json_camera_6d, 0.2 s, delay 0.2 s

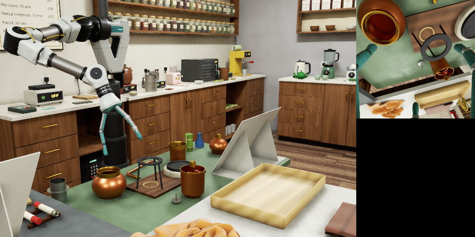R -194 92 1363, 43 90 -4, 90 -43 12, 175, tips 0 -96 200, 83 48 200, -83 48 200. Base. Camera 1292, -1 -98 -20
{"arm": {"position": [-0.194, 0.092, 1.363], "rotation": [-0.091, 0.084, 0.992, 0.896, -0.428, 0.119], "gripper": 0.175, "thumb": [0.000, -0.096, 0.200], "index": [0.083, 0.048, 0.200], "middle": [-0.083, 0.048, 0.200]}, "base": [0.000, 0.000, 0.000]}

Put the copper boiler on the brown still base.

{"arm": {"position": [-0.248, 0.081, 1.360], "rotation": [0.074, 0.059, 0.995, 0.973, -0.224, -0.059], "gripper": 0.175, "thumb": [0.000, -0.096, 0.200], "index": [0.083, 0.048, 0.200], "middle": [-0.083, 0.048, 0.200]}, "base": [0.000, 0.000, 0.000]}
